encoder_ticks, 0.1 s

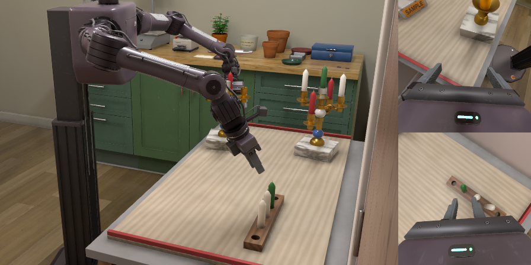R joints 102 71 -120 81 -43 14 -100, 591 -443 180, 45 21 -87, 42 -91 0, 33. L joints 80 65 -110 66 -49 50 -163, 502 380 108, 10 -68 -73, -99 -14 -1, 110. Torso joints 756. Base. Camera 537 -1679 729, -8 94 -34, 100 9 1
3214,2855,679,2969,1562,2202,916,33,2961,2791,795,2799,1489,2615,198,110,756,0,0,2048

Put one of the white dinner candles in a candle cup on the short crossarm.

3173,2829,675,2851,1594,2268,874,33,2961,2791,795,2799,1489,2615,198,110,756,0,0,2048
